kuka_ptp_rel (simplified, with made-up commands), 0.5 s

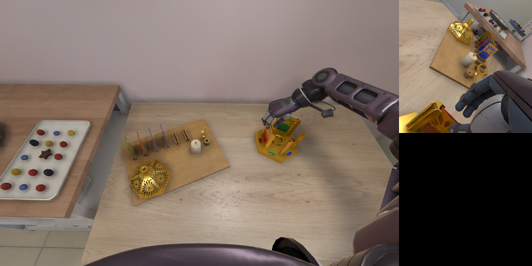R joints 77 55 -96 68 131 -72 -95, 492 -264 129, -1 5 -100, -10 99 5, 15, tips 13 25 105, 20 53 106, 5 53 105, -9 34 54, -18 34 48. Torso joints 668. Base. Head 0 56. Camera 122 -3 627, 56 0 -83, 0 -100 0

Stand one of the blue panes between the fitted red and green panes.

PTP_REL {A1 4.08, A2 -5.70, A3 -1.01, A4 10.98, A5 -2.59, A6 5.36, A7 11.77}
GRIP(15.5)
SET_little({little_x 0.4, little_y -0.2, little_z 1.0})
SET_torso({t1 1.3})
